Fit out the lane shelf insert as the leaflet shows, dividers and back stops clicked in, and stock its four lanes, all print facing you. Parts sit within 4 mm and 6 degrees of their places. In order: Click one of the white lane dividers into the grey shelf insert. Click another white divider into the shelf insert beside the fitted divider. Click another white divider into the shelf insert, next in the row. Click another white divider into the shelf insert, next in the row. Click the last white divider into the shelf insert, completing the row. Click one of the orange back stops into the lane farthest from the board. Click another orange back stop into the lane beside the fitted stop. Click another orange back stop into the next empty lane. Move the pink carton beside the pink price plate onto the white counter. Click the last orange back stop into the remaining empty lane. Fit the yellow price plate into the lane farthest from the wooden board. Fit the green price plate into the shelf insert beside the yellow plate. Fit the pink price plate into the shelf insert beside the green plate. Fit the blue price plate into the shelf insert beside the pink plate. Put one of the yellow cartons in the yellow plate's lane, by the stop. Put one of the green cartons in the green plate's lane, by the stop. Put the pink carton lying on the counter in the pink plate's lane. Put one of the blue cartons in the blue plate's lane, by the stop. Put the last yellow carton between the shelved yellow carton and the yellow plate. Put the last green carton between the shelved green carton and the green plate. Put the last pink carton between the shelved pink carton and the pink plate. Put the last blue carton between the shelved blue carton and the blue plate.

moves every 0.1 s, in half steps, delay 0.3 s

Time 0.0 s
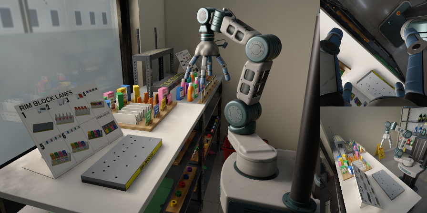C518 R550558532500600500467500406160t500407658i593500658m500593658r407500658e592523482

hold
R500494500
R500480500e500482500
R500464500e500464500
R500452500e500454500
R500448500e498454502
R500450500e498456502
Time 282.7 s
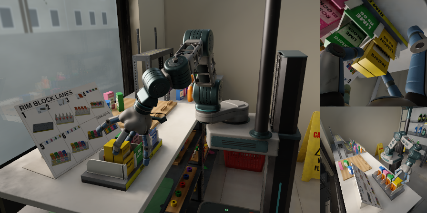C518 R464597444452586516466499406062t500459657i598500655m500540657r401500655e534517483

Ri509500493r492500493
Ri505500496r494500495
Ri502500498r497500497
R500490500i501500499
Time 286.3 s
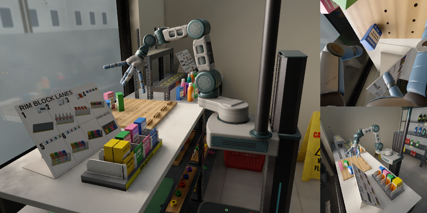C518 R446573590443579477525490404072t500455658i624500638m500546657r376500638e547506578

R488526611498492504500
R489538599498494504500
R490550581500496502500
R493552554500498502500
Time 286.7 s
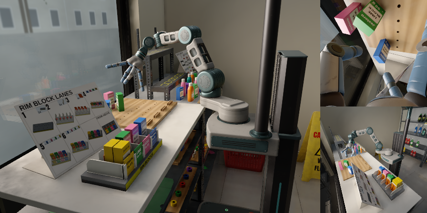C518 R443576614443577471533490406072t500455658i624500638m500546657r376500638e538514597

R496546526
R499530508
R500512500
R500502498500500500500
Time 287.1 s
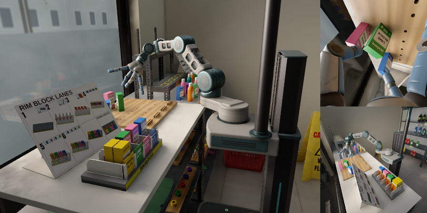C518 R442585628444577469536489408072t500455658i624500638m500546657r376500638e531527612

hold
hold
R488502495
R477508488
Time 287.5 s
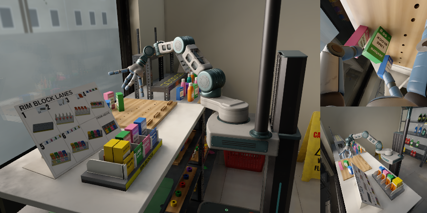C518 R442589629443576469536489408072t500455658i624500638m500546657r376500638e531528612

R464518481
R460524478
R468530481500498500500
R481536488
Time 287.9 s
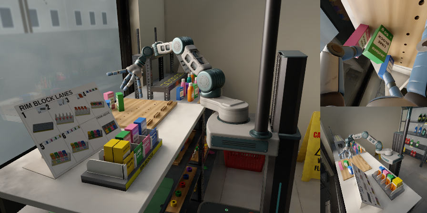C518 R438591627443576469537489408072t500455658i624500638m500546657r376500638e529529612

R492532497
R498526500
R500514500
R502506500
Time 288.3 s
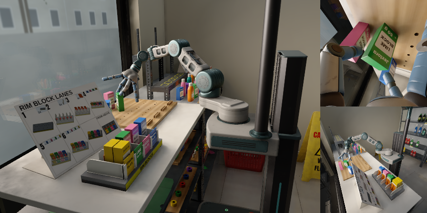C518 R433597624444576468538489408072t500455658i624500638m500546657r376500638e524532611

hold
hold
hold
Rt500505500m500489501
